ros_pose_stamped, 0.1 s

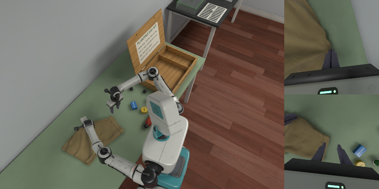R 517 -209 127, 11 2 -99, -36 -93 -6, 49. L 712 -28 31, 47 -25 -85, 69 -49 52, 2. Base. Camera -30 551 1621, 22 -54 -81, -92 -38 0
right_pose: {position: {x: 0.5171, y: -0.2093, z: 0.1269}, orientation: {x: -0.981, y: 0.187, z: -0.050, w: 0.019}}
right_gripper: {position: 0.0494}
left_pose: {position: {x: 0.7125, y: -0.0282, z: 0.0309}, orientation: {x: 0.850, y: 0.449, z: 0.155, w: 0.226}}
left_gripper: {position: 0.0023}
base: {forward: 0.0000, left: 0.0000, turn_left: 0.000}

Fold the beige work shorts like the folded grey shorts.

left_pose: {position: {x: 0.7125, y: -0.0287, z: 0.0309}, orientation: {x: 0.851, y: 0.449, z: 0.155, w: 0.226}}
left_gripper: {position: 0.0283}
